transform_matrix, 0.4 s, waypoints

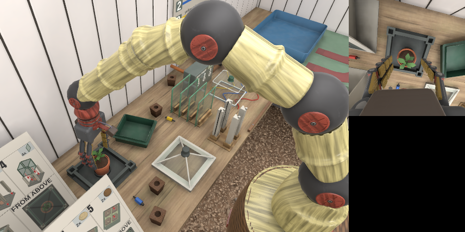R 709 23 112, 1 0 -100, 1 -100 0, 84. Camera 290 434 879, 23 -65 -72, -92 -38 5
matrix: 1.000 0.006 0.014 0.709 0.006 -1.000 0.004 0.023 0.014 -0.004 -1.000 0.112; gripper: 0.084

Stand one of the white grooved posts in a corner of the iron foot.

matrix: 1.000 0.006 0.013 0.692 0.006 -1.000 0.003 0.011 0.013 -0.003 -1.000 0.166; gripper: 0.044
